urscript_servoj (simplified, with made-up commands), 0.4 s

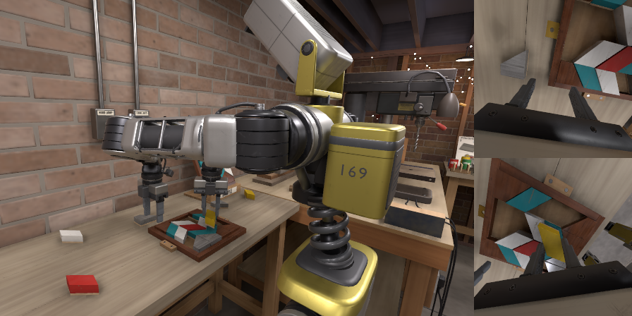R joints 87 18 -105 101 -96 75 135, 388 -23 82, 0 0 -100, -77 -63 0, 33. L joints 87 16 -109 64 -84 71 -44, 540 103 63, 0 0 -100, -100 2 0, 67. Torso joints 475. Base. Camera -163 552 439, 60 -77 -20, -78 -62 4
right: servoj([1.5215, 0.3147, -1.8385, 1.7584, -1.6722, 1.3032, 2.3499])
right: rq_move(179)
left: servoj([1.5155, 0.2872, -1.9076, 1.1187, -1.4607, 1.2312, -0.7654])
left: rq_move(101)
set_torso([0.475])
set_base([0.000, 0.000, 0.0000])

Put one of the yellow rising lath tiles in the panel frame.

right: servoj([1.5176, 0.3121, -1.8385, 1.7427, -1.6675, 1.3020, 2.3354])
right: rq_move(190)
left: servoj([1.5075, 0.2768, -1.9053, 1.0924, -1.4560, 1.2342, -0.7818])
set_base([0.020, 0.000, 0.0000])
